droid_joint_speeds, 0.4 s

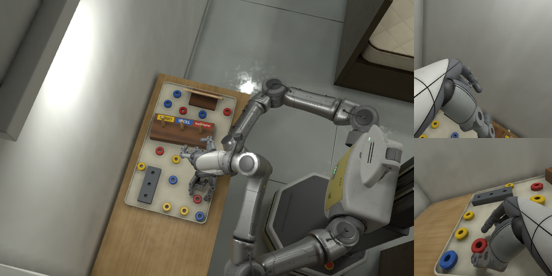R joints 69 25 -58 97 -146 53 -69, 618 204 815, 4 81 -59, 100 -5 0, 27, tips 14 20 134, 16 81 135, 7 47 80, -11 43 71. L joints 93 63 -49 121 57 -92 139, 662 135 1189, 58 -58 -57, -71 -71 0, 27, tips 15 -21 123, 16 -81 124, 7 -47 80, -11 -43 71. Torso joints 508. Camera 484 617 2517, 10 -36 -93, -95 -32 2

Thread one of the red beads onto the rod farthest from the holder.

[-0.02, -0.05, -0.02, -0.05, -0.06, -0.03, 0.01, 0.74, 0.000, 0.000, 0.000, 0.000, 0.000, 0.000, 0.000, 0.000, 0.000, 0.000, 0.000, 0.000, 0.00, 0.00, 0.00, 0.00, 0.00, 0.00, 0.00, 0.74, 0.000, 0.000, 0.000, 0.000, 0.000, 0.000, 0.000, 0.000, 0.000, 0.000, 0.000, 0.000, 0.000]
